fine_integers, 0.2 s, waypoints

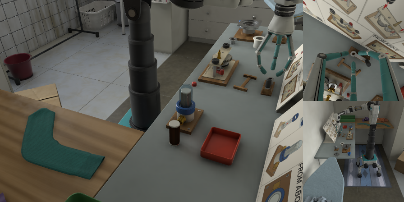R 578 -140 879, 0 0 -100, -8 -100 0, 37, tips 0 -25 199, 22 12 199, -22 12 199. Base. Camera 543 -1125 1377, -34 76 -56, 92 38 -5
57816,-14047,87910,-31370,1260,-4,3676,0,-2456,19911,2161,1238,19929,-2153,1246,19913,0,0,0

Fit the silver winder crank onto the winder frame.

57780,-14000,87681,-31358,1267,-13,3696,0,-2512,19896,2187,1169,19921,-2166,1244,19907,-2,-2,0
